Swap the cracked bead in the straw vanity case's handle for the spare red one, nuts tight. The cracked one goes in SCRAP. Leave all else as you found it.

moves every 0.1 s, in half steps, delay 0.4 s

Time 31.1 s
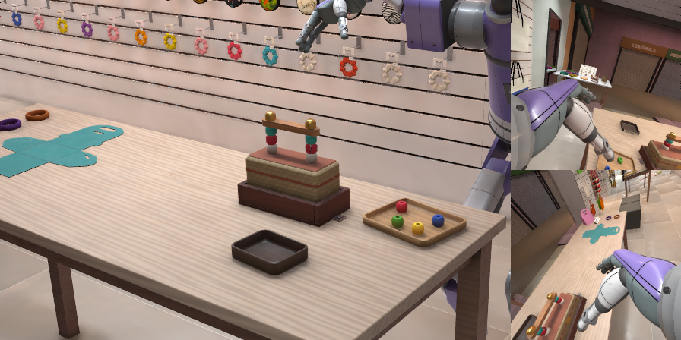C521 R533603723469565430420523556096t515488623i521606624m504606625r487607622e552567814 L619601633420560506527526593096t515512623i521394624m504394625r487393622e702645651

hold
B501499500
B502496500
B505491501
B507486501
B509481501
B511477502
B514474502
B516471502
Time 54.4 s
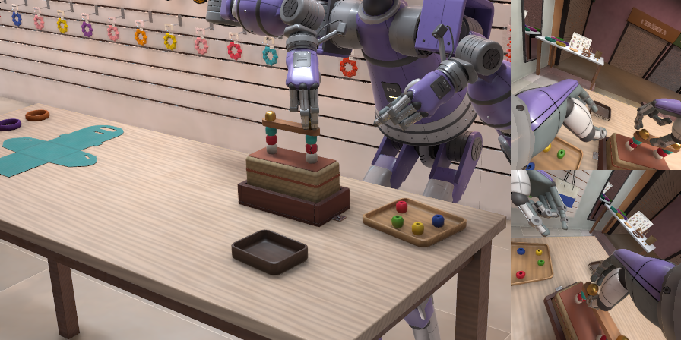C521 R522629660500600501480501402029t515525624i524569626m507569625r490540566e482584745 L555623641422557525530500595022t515479625i515427625m506456574r490460566e638657680

R503502501502572499500t500504500i500494500m500495500
Rt501501500i500498500m500499500
R501502502502484499500t502506498i499497499m499496498r500500499
R501502502500450500500t502512496i499495498m499493497r500500497
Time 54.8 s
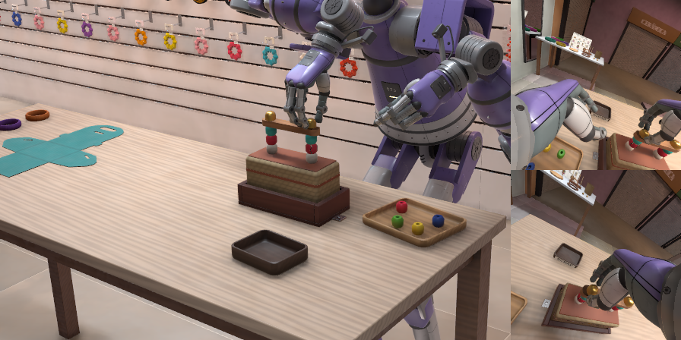C521 R522629659501600499409500458021t515529624i524565626m507564625r490540566e502581731 L556624641422557525530500595022t515479625i515427625m506456574r490460566e638657680

R500500500500420500500t502515495i499493497m499492496
R500500500500400500500t501515496i499492498m500492497r500500497e420504551
R500500500500390500500t500514496i499492498r500500497
R498500501500386500500r500500497
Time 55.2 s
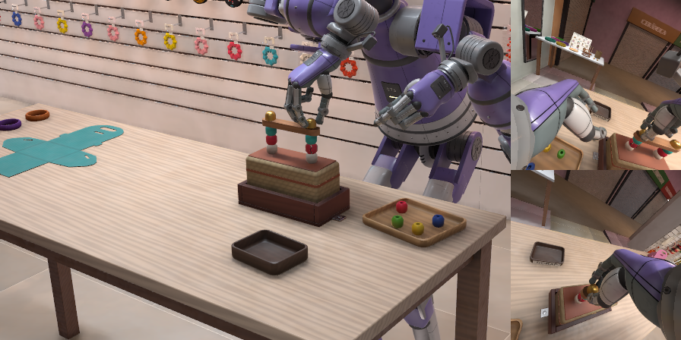C521 R522629659501600500405500468016t515531624i524562626m506562625r490540565e501581731 L556623641422557525530500595022t515479625i515427625m506456574r490460566e638657680

R498502501500390500500r500500497e437536544
R498502501500390500500
R498502501501394497500r500501497
R497502499501398497500
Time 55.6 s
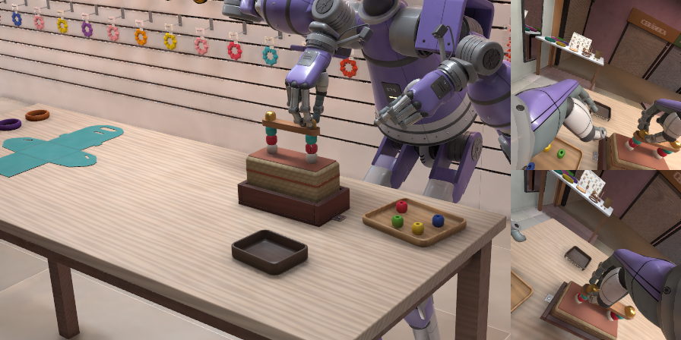C521 R522629659500600500451500413015t515532624i524561625m506561625r490540561e485585742 L555623641422557525530500595022t515479625i515427625m506456574r490460566e638657680

R497502499500398500500
R498502501500398500500r499501499e525534465
R500502500500416500500t500507498i499496499m500496498r500501500
R500502500500454500500t500499500i500499500m500499500r500500501
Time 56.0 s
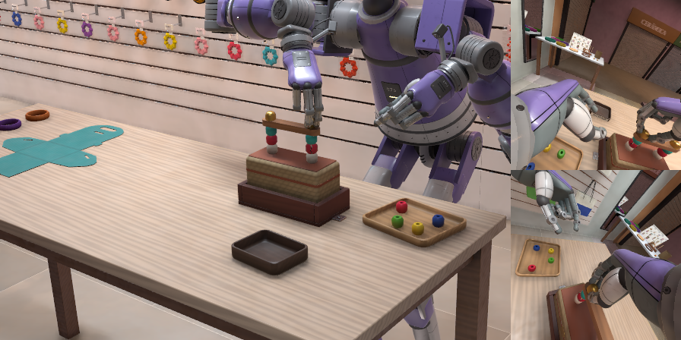C521 R522629660500600501519501402015t515532624i524561626m506561625r490541558e478592746 L556623641422557525530500595022t515479625i515427625m506456574r490460566e638657680

R500502500500498500500i500501500m500501500e499494503
R500502500500538500500t500499500i500502500m500502500r500499500
R498500501500568500500t500499500i500503500m500503500
R500498500500588500500t500498500i500503500m500503500
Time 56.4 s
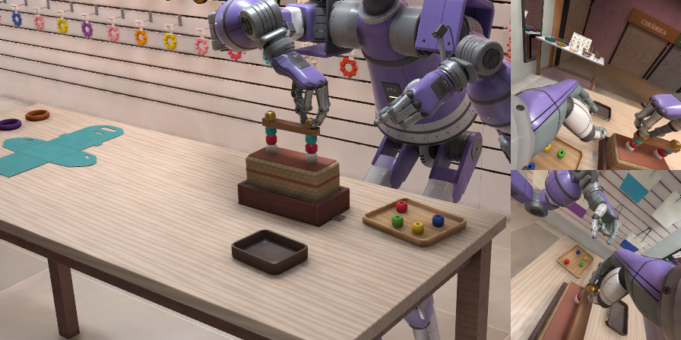C521 R522629659500600500580500440015t515531624i524562626m506561625r490542556e483600739 L556623641422557525530500595022t515479625i515427625m506456574r490460566e638657680

R503500501500596500500t500495500i500506500m500505500r500499503
R503500501500600500500t500496500i499504500r500499506
R502500499500604500500r500500507e528436493
R504498498500610500500r500500505
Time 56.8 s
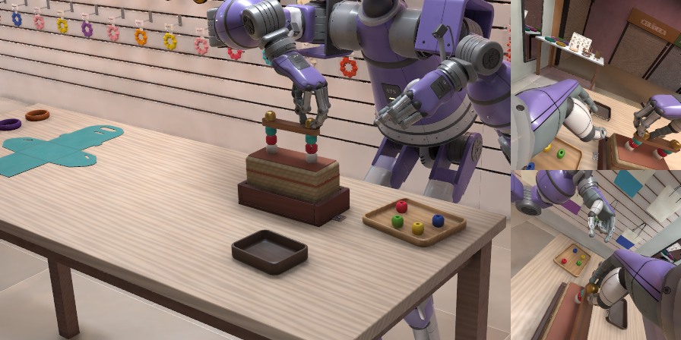C521 R521629659500600501556501417020t515529624i524565626m506564626r490541557e478594745 L555623641422557525530500595022t515479625i515427625m506456574r490460566e637657679

R504498498500612500500r500500503
R502502499500614500500r500500502e577466448
R502500499498616501500t500503501i500495500m500496500
R502500499500614500500t500509501i500494500m500494500e587510437
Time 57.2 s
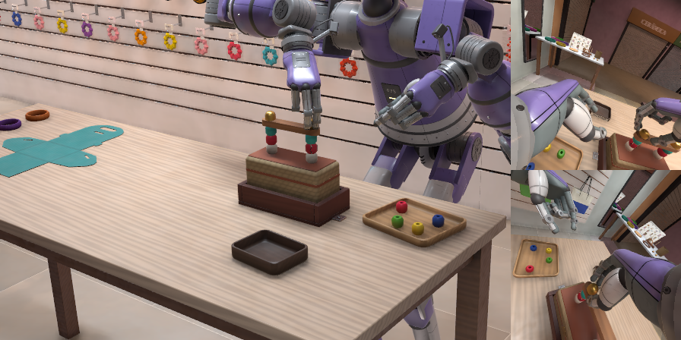C521 R522629660500600501486501401029t515525624i524569626m506569626r490540563e483582744 L555623641422557525530500595022t515479625i515427625m506456574r490460566e638657680

R503500501502598499500t500505500i500493500m500494500
R503502501503562501500t500504499i500493499m500494499
R503500501501520502500t501505498i500498499m500498499
R501502502500478500500t502512497i499497498m500496498r500500498
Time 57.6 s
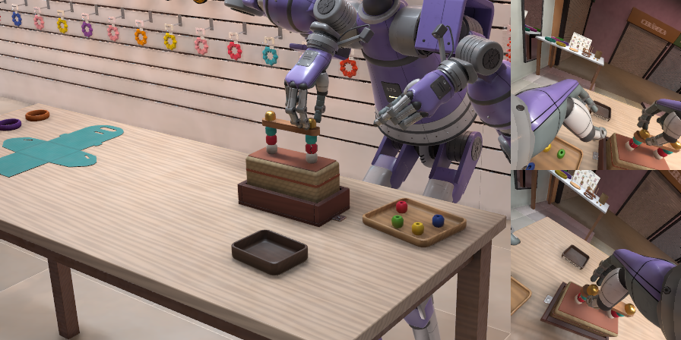C521 R522629659500600499417500444025t515527625i523566626m506567626r490540566e499579733 L556623641422557525530500595022t515479625i515427625m506456574r490460566e638657680

R501500502502444499500t502517495i499494498m499493497r500500497
R498500501502414499500t502517495i499492498m499492497r500500497
R498500501499396498500t501516495r500500497e413506554
R498500501499390498500r500500497
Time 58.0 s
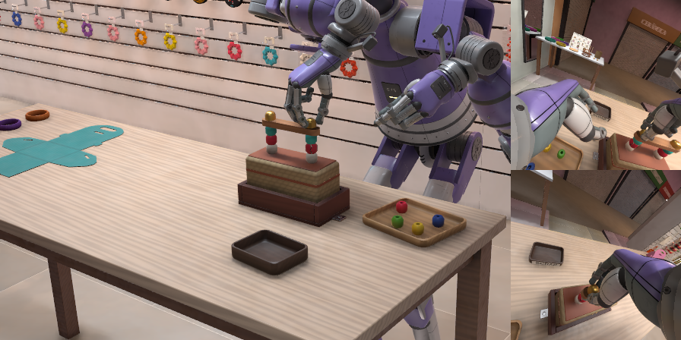C521 R522629659500600499402500478017t514530624i524561626m506563626r490540566e506581729 L556623641422557525530500595022t515479625i515427625m506456574r490460566e638657680

R498500501500388500500r500500497e426528552
R498500501500388500500t500515495r500500497
R498500501499392498500
R497502499501394497500r500501498
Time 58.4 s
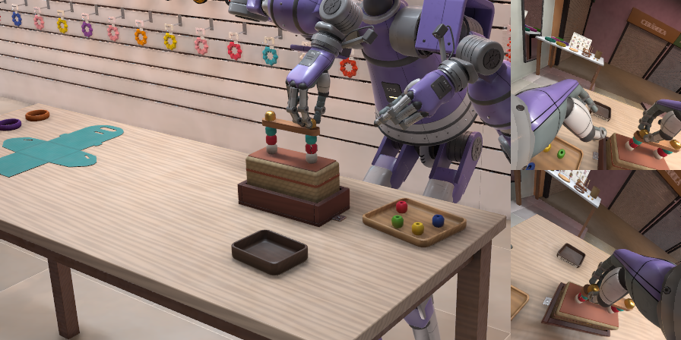C521 R522629659500600500437500423014t515533624i524561625m506562625r490540562e488582740 L556623641422557525530500595022t515479625i515427625m506456574r490460566e638657680

R496502497499396498500
R496500497499398498500e510546475
R499502498501398497500t500513496m500493497r500501499e528530466
R501502497501422497500t500506499i499497499m500497499
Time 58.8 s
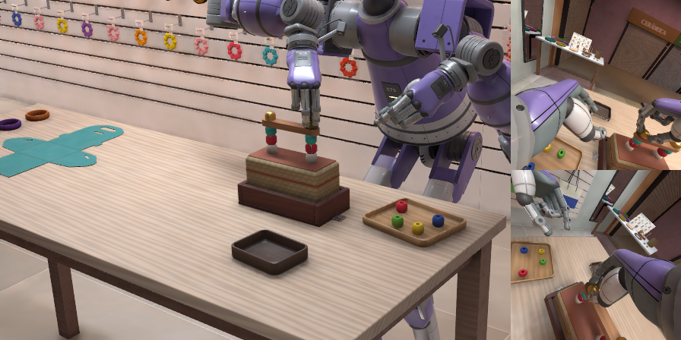C521 R522629660500600501513501401014t515533624i524561625m505562625r490540558e478592746 L556623641422557525530500595022t515479625i515427625m506456574r490460566e638657680

R502500499499464498500t500499500i500501500m500501500r500499500
R500500500500488500500r500499501
Rt500499499i500502500m500502500
Rt500498500i500502500m500502500
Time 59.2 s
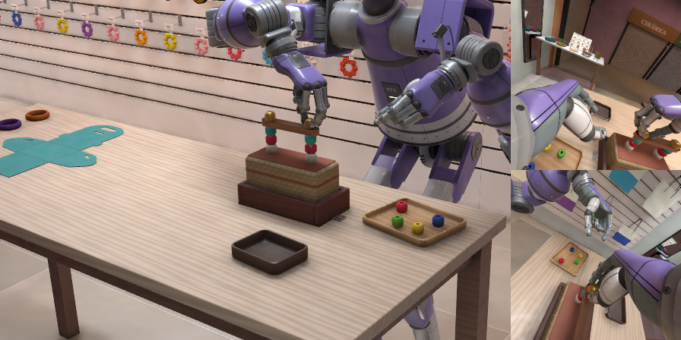C521 R521629659500600501576501435015t515532624i524561625m506562625r490542557e482599740 L556623641422557525530500595022t515479625i515427625m506456574r490460566e638657680

Rt500496500i500504500m500504500
Rt500495500i500505500m500505500r500499504
R502500499500502500500i500504500r500499506
R500500500500524500500m501502500r500499506
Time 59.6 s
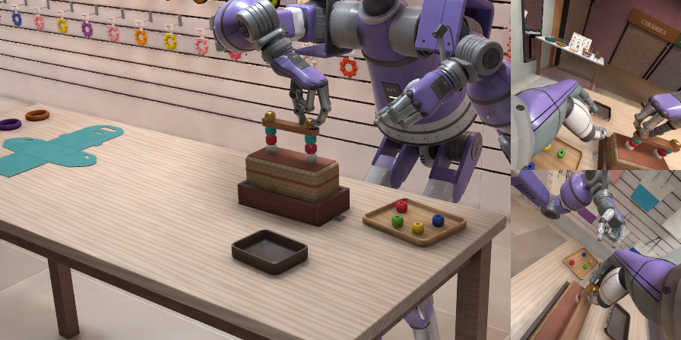C521 R521629659500600500582500443019t515530624i524563625m505564625r490541558e483599739 L556623641422557525530500595022t515479625i515427625m506456574r490460566e638657680

R500500500500550500500r500500504e473480531
R499500503500574500500
R501498502500590500500
R503500501500598500500r500500501
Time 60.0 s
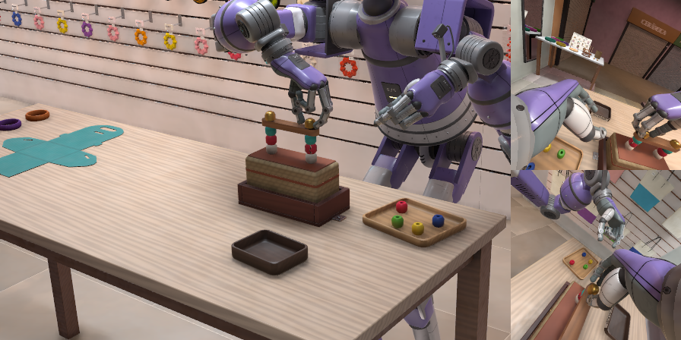C521 R522629659500600501581500441029t515525624i524568626m506569626r490540562e482599740 L556623641422557525530500595022t515479625i515427625m506456574r490460566e638657680

R502500499500598500500e514438506
R502500499499604498500
R502498499499610498500
R504498498500612500500e568454457
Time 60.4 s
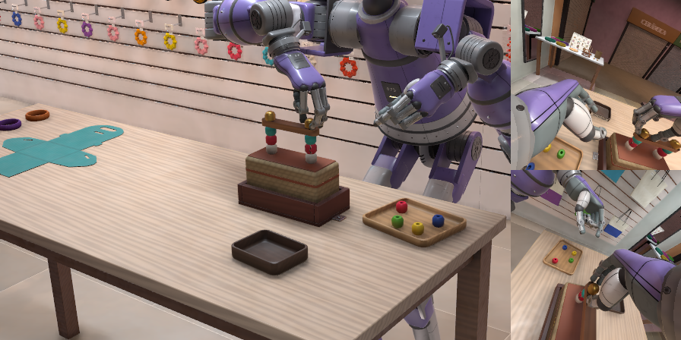C521 R522629660500600501537501407029t515525624i524569626m506569626r490540565e478590747 L555623641422557525530500595022t515479625i515427625m506456574r490460566e638657680

R504500498501612502500
R502500499501610502500t500504500i500495500m500495500
R502500499500610500500t500509500i500494500m500489500e583516439
R503500501500594500500t500509500i500494500m500494500
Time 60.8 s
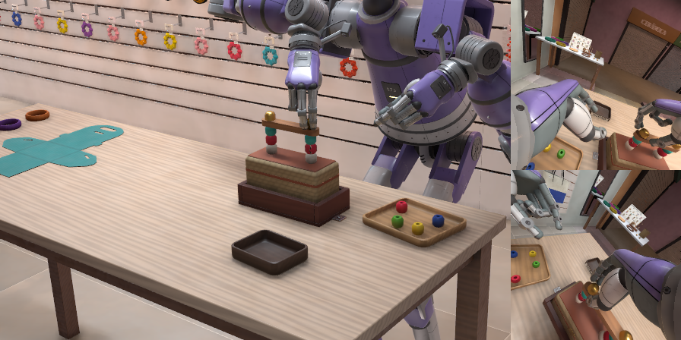C521 R522629660501600501461501408029t515525624i524569626m506569626r490540566e488578742 L555623641422557525530500595022t515479625i515427625m506456574r490460566e638657680

R503502501503558501500t500503500i500494499m500494499
R504502503503514501500i499498499m500496498
R503502501502470499500t501506498i499496499m499493497r500500498
R501502502501436497500t501513495i499495498m499492496r500500497
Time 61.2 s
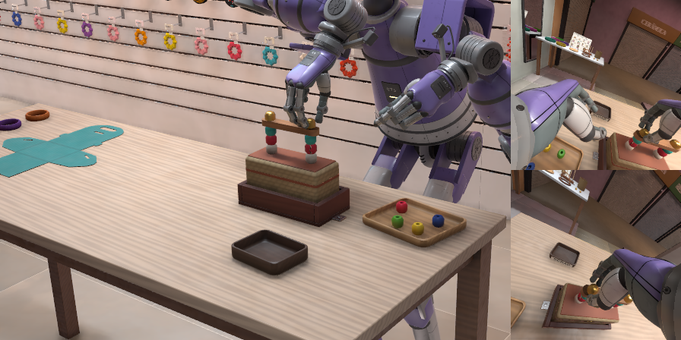C521 R522629659500600499407500464018t515531624i524564626m507563626r490540566e504579730 L556623641422557525530500595022t515479625i515427625m506456574r490460566e638657680

R501502502499412498500t500511497i499496499m500494498r500500497e418512543
R499502503500396500500i499496499m500494498r500500497
R498502501500388500500t500511497i499495499m500493498r500500497
R498502501500386500500t500512496i499493498m499492497r500500497
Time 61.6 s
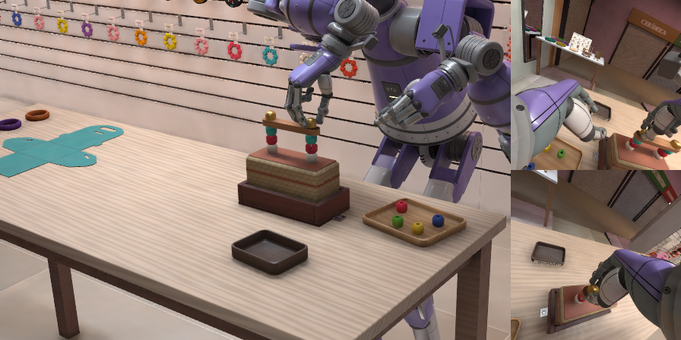C521 R522629659500600500407500464016t516531624i524562625m506562625r490540565e501580732 L556623641422557525530500595022t515479625i515427625m506456574r490460566e638657680

R498502501501392497500t500513496r500500497
R498502501501392497500t499513496r500501497
R497502499499398498500e477546512 Le500502500
R497502499499400498500
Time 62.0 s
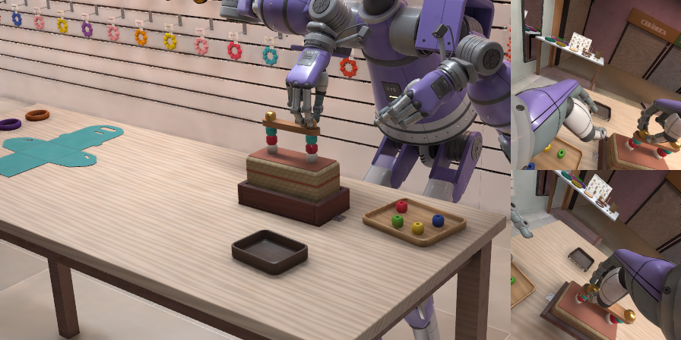C521 R522629659500600500459500409015t516532624i523562625m506562626r490540561e483586742 L556623641422557525530500595022t515479625i515427625m506456574r490460566e638657680

R497502499502398499500r500501499
R497502499502400499500t499510497i499495498m500493497e533530459
R499502498499430498500t500504499i500498499m500497499
Rt500499500i500501500m500501500r500499501
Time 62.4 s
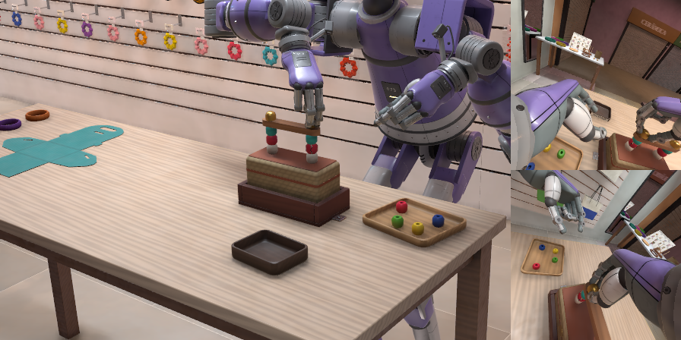C521 R522629660499600500535500406015t516532624i523562625m506562626r490541558e478596745 L556623641422557525530500595022t515479625i515427625m506456574r490460566e637657680

R500502500500516500500i500502500e491492509
R500502500502550499500t500499500i500502500m500502500
R498500501500576500500t500498500i500503500m500503500
R500500500500592500500t500495500i500505500m500506500r500500501e479452535
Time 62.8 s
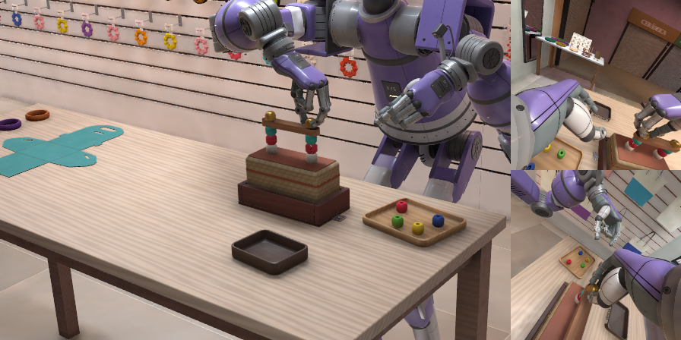C521 R522629659500600500581500441016t516531624i524562625m506562626r490542557e483600739 L556623641422557525530500595022t515479625i515427625m506456574r490460566e637656680

R503498501500602500500r500500504
R503498501500604500500t499497500r500499506
R503498501500606500500r500499506
R502500499499610498500r500500504e551450468
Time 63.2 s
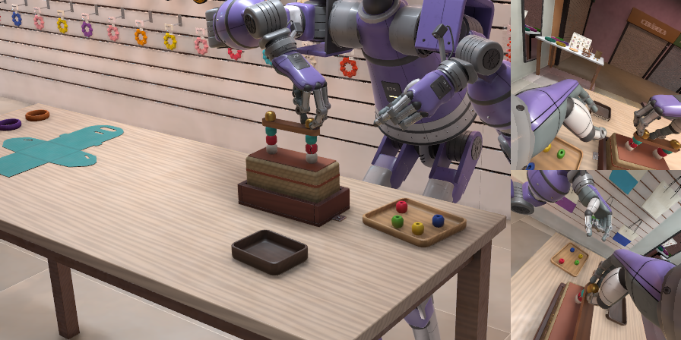C521 R521629659500600500551500414022t516529624i524565625m506565626r490541558e478594746 L555623641422557525530500595022t515479625i515427625m506456574r490460566e637657680

R504500498500612500500m501500499
R501500497500612500500e583468446
R501500497500614500500t500505500i500495500m500494500r500500501e584496440
R502500499500612500500t500510500i500490500m500489500
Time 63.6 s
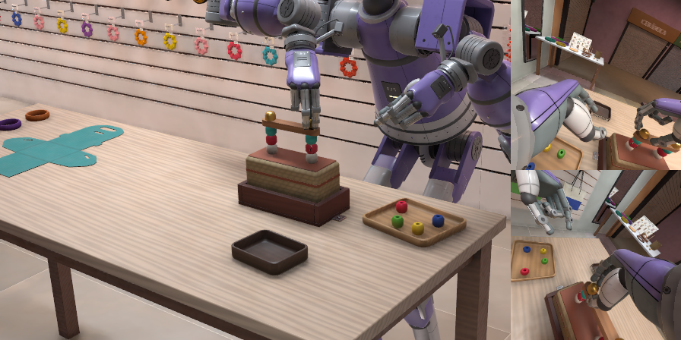C521 R522629660500600501487501401029t515525624i524569625m506569626r490540564e481585745 L556623641422557525530500595022t515479625i515427625m506456574r490460566e637657680

R504500500503588501500t500503500i500499500m500499500
R503502501503550501500t501507498i500498499m500499498r500500498
R501502502502504499500t502512496i499497498m500497497r500500497
R501502502500462500500r500500497
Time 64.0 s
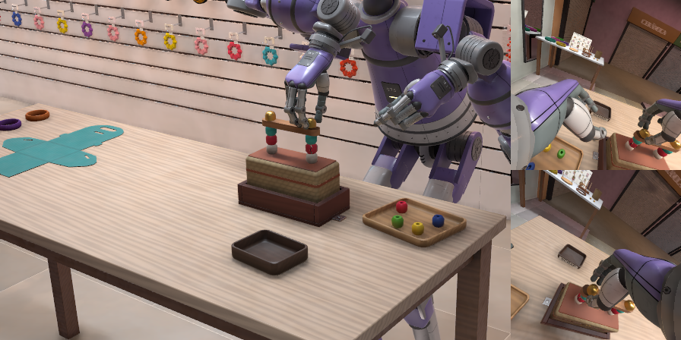C521 R522629659501600499413500450024t515528624i524566625m506566625r490540566e501580732 L556623641422557525530500595022t515479625i515427625m506456574r490460566e637657680

R498500501500430500500t501508498m500497499r500500497
R498500501502406499500m500496499r500500497
R498500501502392499500t500509497i499495499r500500497e414510556
R498500501499388498500t500511497i499494499m500495499r500500497
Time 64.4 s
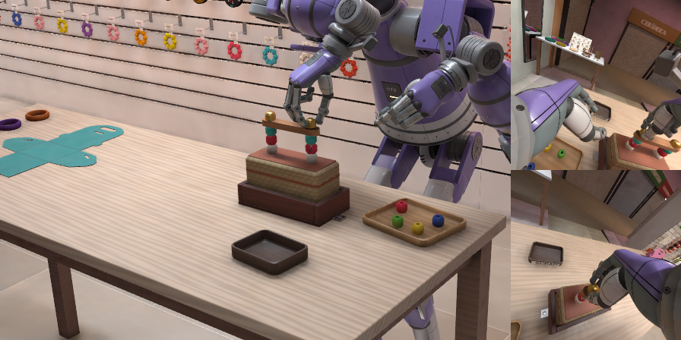C521 R522629659500600500404500473016t515533623i523563625m506564624r490540564e503581730 L556623641422557525530500595022t515479625i515427625m506456574r490460566e637657680

R500500500499390498500t500512497r500501497
R500502500499388498500i499493498m500494498r500501497e441544543
R500502500499392498500t501513496
R498502501499394498500
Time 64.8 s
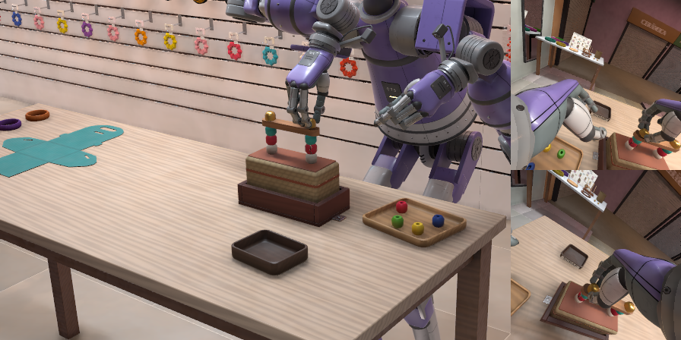C521 R522629659500600501443500418016t515533623i523563625m506563624r490540560e487583740 L556623641422557525530500595022t515479625i515427625m506456574r490460566e637657680

R497502499501396497500m499493498r500501499
R499502498502398499500
R502502499500406500500t501509498i500495499m500495499e533524459
R502502499499438498500t500503500i500499500m501499500
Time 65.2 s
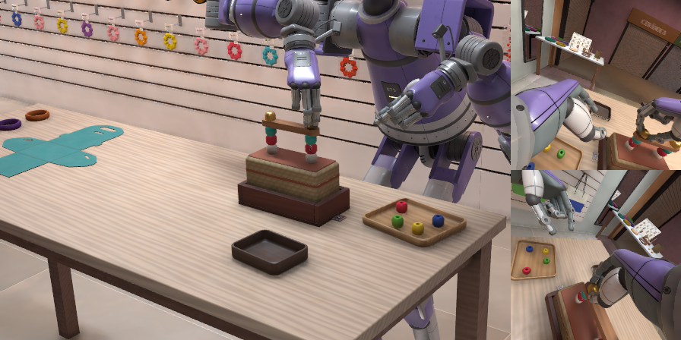C521 R522629660499600500510500401015t515533624i523563625m507563625r490541557e478590746 L555623641422557525530500595022t515479625i515427625m506456574r490460566e637657680

R500502500499472498500t500499500i500501500m501501500r500499501
Ri500502500m500502500
Rt500499500i500502500m500503500
Rt500498500i500503500m500503500
